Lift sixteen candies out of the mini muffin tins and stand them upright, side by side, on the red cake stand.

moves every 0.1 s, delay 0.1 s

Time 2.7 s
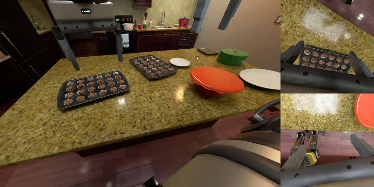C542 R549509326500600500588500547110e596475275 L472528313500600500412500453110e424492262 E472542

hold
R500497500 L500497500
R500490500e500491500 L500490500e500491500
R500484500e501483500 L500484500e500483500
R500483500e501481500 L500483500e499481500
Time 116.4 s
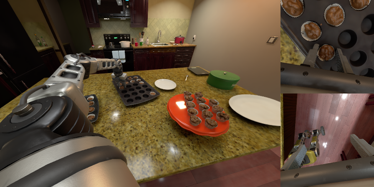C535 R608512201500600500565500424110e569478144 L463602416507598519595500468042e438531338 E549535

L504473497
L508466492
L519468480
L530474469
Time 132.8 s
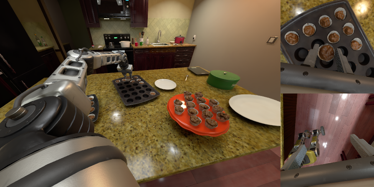C535 R608512201500600500565500424110e569478144 L477585430511588546597500477041e441526339 E549535

L537483463
L538484463
L538485462
L538486462
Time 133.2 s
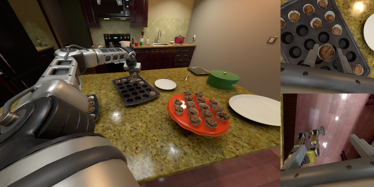C535 R608512201500600500565500424110e569478144 L492577414511588546597500477041e436524337 E549535

L538486463
L537487463
L537487462
L537487462e518485504
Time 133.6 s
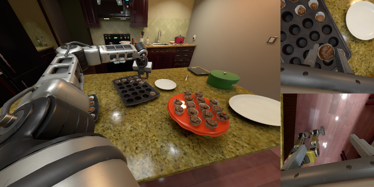C535 R608512201500600500565500424110e569478144 L509571397511588546597500477041e439522338 E549535

L537488462
L537489462
L538490462
L538490462
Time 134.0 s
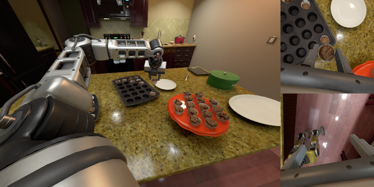C535 R608512201500600500565500424110e569478144 L525565380511588546597500477041e449516340 E549535

L538492462e535484500
L538496462e537484498
L536507464
L532520468
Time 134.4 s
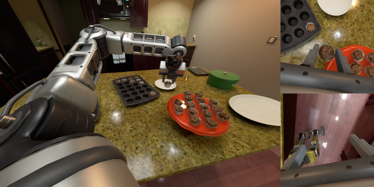C535 R608512201500600500565500424110e569478144 L542562363511588546597501477041e464509340 E549535

L522528478
L512530488
L505524495
L501515499
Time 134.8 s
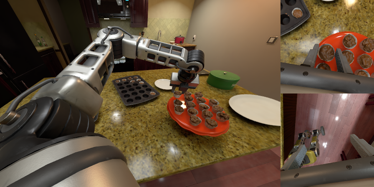C535 R608512201500600500565500424110e569478144 L552573353510588546597501477041e476511340 E549535

L500507500
hold
hold
L499501501500500500510
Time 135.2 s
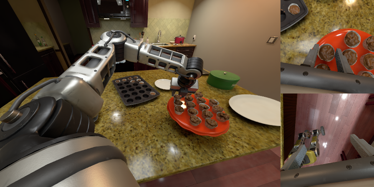C535 R608512201500600500565500424110e569478144 L553576353511588546597500477041e477513341 E549535

L499501500500500500509
L500500500
L500493501
L499485502
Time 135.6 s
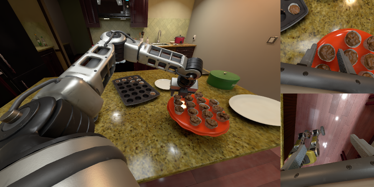C535 R608512201500600500565500424110e569478144 L553577353511588546597500477050e477513340 E549535

L496477504499500500500e492489498
L492471508e487487498
L485469515498500501500
L479471521496500501540
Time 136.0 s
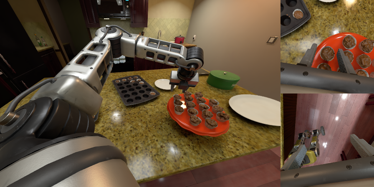C535 R608512201500600500565500424110e569478144 L551568355511589545597500476050e474509340 E549535

L475477525495500501540
L473483528494500501538
L473489528494500502500
L474493526496500502500
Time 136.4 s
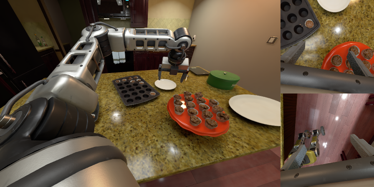C535 R608512201500600500565500424110e569478144 L540557365510592538597500476110e463509340 E549535

L479495521497500501500
L485497515
L492499508
hold
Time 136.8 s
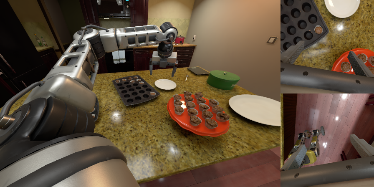C535 R608512201500600500565500424110e569478144 L531555375508594533597500476110e456511340 E549535

hold
L501500500
hold
hold
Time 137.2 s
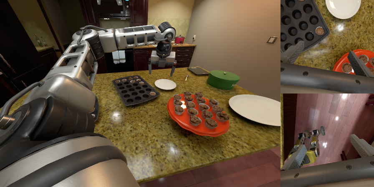C535 R608512201500600500565500424110e569478144 L530555375508594534597500476110e456511340 E549535

L500500500
hold
hold
hold
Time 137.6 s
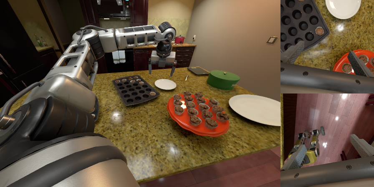C535 R608512201500600500565500424110e569478144 L530555375508594534597500476110e456511340 E549535

done
